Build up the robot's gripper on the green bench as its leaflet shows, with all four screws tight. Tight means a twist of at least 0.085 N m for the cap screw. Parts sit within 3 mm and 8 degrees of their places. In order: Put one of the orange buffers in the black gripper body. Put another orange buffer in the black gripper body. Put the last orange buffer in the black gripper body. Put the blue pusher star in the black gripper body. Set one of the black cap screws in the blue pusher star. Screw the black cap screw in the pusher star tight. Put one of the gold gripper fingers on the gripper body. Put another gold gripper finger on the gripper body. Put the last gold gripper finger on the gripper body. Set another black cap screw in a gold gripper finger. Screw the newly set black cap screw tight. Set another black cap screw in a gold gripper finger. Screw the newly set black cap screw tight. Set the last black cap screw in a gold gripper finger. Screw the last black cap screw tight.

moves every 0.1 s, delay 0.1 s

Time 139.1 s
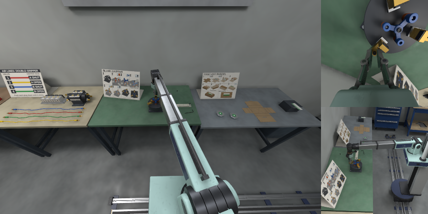C547 R487679463500600500437500422013e494622438 E499547

R500500500500427500500
R500500500500427500500
R500500500500427500500
R500500500500427500500
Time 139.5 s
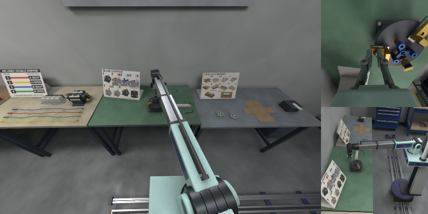C547 R487679463500600500530500405013e494622438 E499547

R500500500500440500500
R500500500500463500500
R500500500500485500494
hold
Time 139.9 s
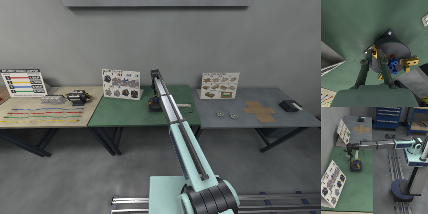C547 R487679463500600500580500440013e494622439 E499547

hold
hold
R500500500500513500500
R500500500500536500497
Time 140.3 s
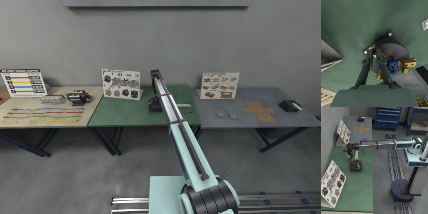C547 R487679463500600500582500442008e494622438 E499547

R500500500500558500500
R500500500500569500500
R500500500500572500500
R500500500500573500500
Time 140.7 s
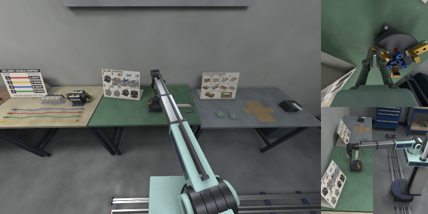C547 R487679463500600500539500408008e494622438 E499547

R500500500500573500500
R500500500500573500500
R500500500500573500500
R500500500500573500500
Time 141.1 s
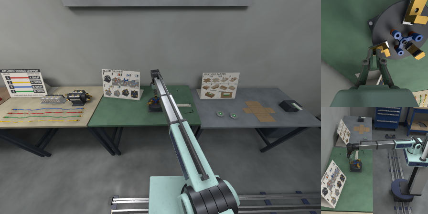C547 R487679463500600500446500416008e494622438 E499547

R500500500500573500500
R500500500500573500500
R500500500500573500500
R500500500500573500500
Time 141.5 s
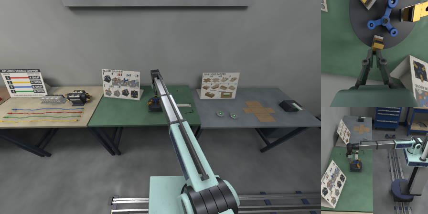C547 R487679463500600500401500488008e494623438 E499547

R500500500500573500500
R500500500500573500500
R500500500500573500500
R500500500500572500500
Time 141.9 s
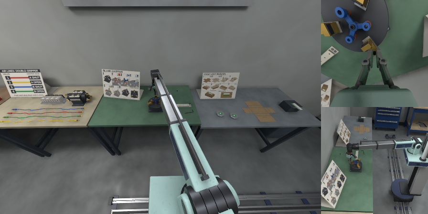C547 R487679463500600500420500560008e494623438 E499547

R500500500500572500500
R500500500500573500500
R500500500500573500500
R500500500500573500500
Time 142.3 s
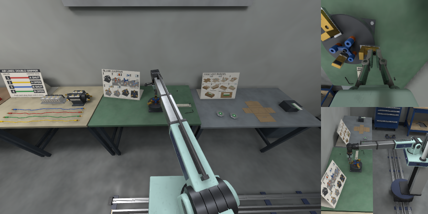C547 R487679463500600500494500600008e494623439 E499547

R500500500501573500500
R500500500501573500500
R500500500500560500500
R500500500500537500500
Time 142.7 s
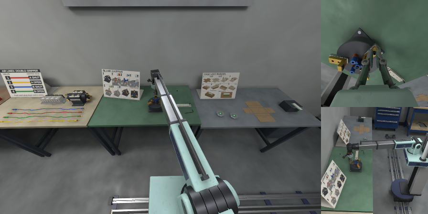C547 R487679463500600500580500561008e494623438 E499547

hold
hold
hold
hold
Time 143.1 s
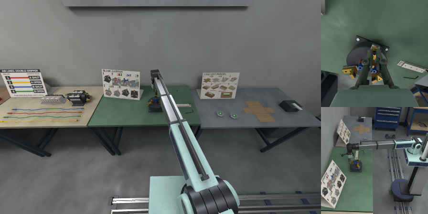C547 R487679463500600500591500542008e494623438 E499547

R500500500500500500505
hold
hold
hold
R500500500500487500500
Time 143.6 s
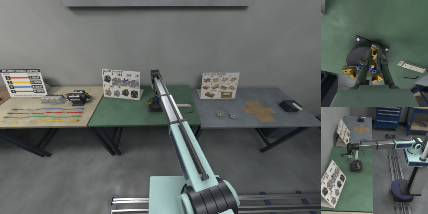C547 R487679463500600500591500542013e494623438 E499547

R500500500500463500500
R500500500500442500500
R500500500500431500500
R500500500500428500500
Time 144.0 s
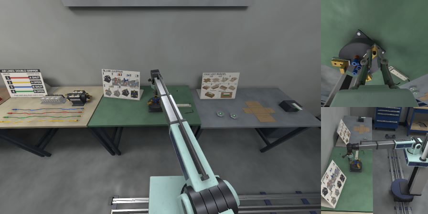C547 R487679463500600500564500577013e494623438 E499547

R500500500500427500500
R500500500500427500500
R500500500500427500500
R500500500500427500500
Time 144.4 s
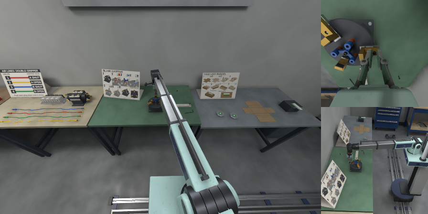C547 R487679463500600500472500596013e494623438 E499547

R500500500500427500500
R500500500500427500500
R500500500500427500500
R500500500500427500500
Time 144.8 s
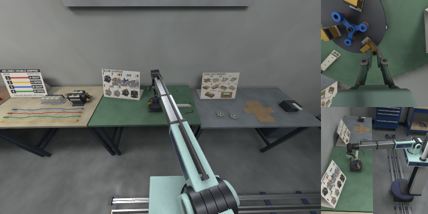C547 R487679463500600500408500540013e494623438 E499547

R500500500500427499500
R500500500500427499500
R500500500500427500500
R500500500500427500500
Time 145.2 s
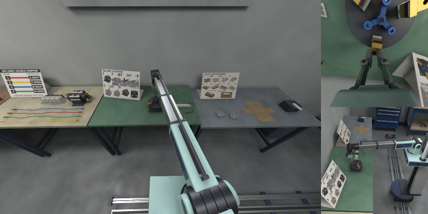C547 R487679463500600500411500455013e494623438 E499547

R500500500500428500500
R500500500500428500500
R500500500500427500500
R500500500500427500500
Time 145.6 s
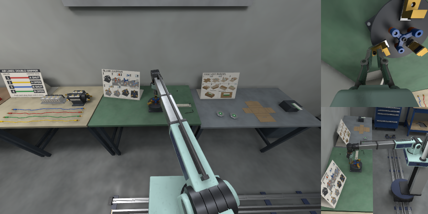C547 R487679463500600500466500406013e494623438 E499547

R500500500500427500500
R500500500500427500500
R500500500500427500500
R500500500500440500500
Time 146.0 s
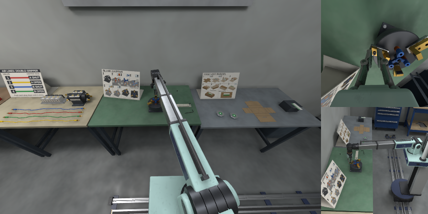C547 R487679463500600500559500419013e494623439 E499547

R500500500500463500500
R500500500500485500487
hold
hold
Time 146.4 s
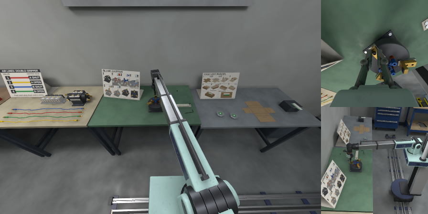C547 R487679463500600500582500443010e494623439 E499547

hold
hold
hold
R500500500500513500500
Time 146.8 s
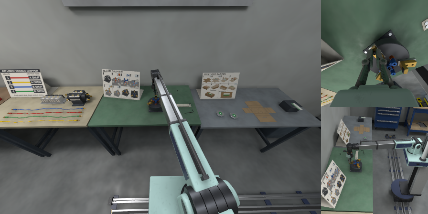C547 R487679463500600500582500442008e494623439 E499547

R500500500500536500500
R500500500500557500500
R500500500500569500500
R500500500500572500500
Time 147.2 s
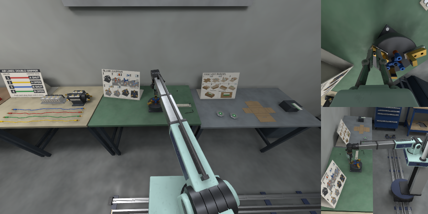C547 R487679463500600500549500413008e494623439 E499547

R500500500500573500500
R500500500500573500500
R500500500500573500500
R500500500500573500500
